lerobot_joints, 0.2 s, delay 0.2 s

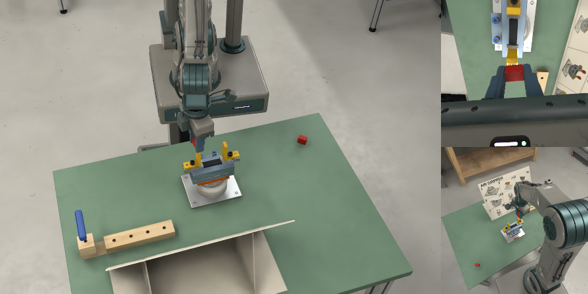R joints 0 7 -9 121 2 52 66, 438 -54 216, -1 0 -100, 97 25 0, 26. Torso joints 506. Base. Camera 1357 -195 1292, -63 14 -76, 19 98 3
{"j1.pos": 0.4, "j2.pos": 7.4, "j3.pos": -8.5, "j4.pos": 121.2, "j5.pos": 1.6, "j6.pos": 51.8, "j7.pos": 65.7, "grip.pos": 24, "t1.pos": 505.6, "forward.pos": 0.0, "left.pos": 0.0, "turn_left.pos": 0.0}

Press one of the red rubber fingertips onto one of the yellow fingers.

{"j1.pos": -0.6, "j2.pos": 7.9, "j3.pos": -8.9, "j4.pos": 122.9, "j5.pos": 1.8, "j6.pos": 49.7, "j7.pos": 73.6, "grip.pos": 1, "t1.pos": 505.7, "forward.pos": 0.0, "left.pos": 0.0, "turn_left.pos": 0.0}
